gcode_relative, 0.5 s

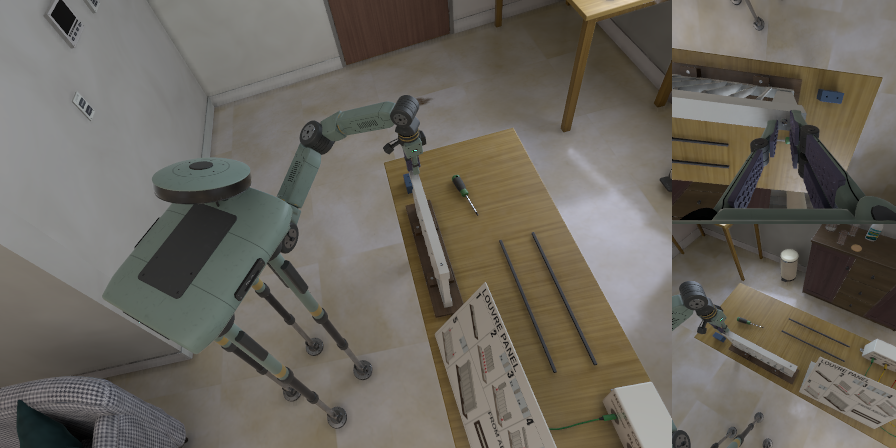R 608 -346 1070, 0 0 -100, 73 68 0, 15. Base. Camera -238 -848 2170, 40 47 -79, 47 -84 -26

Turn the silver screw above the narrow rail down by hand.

G91 G1 X1.6 Y6.1 Z0.0 A0.1 B-0.1 C62.9 S14.6
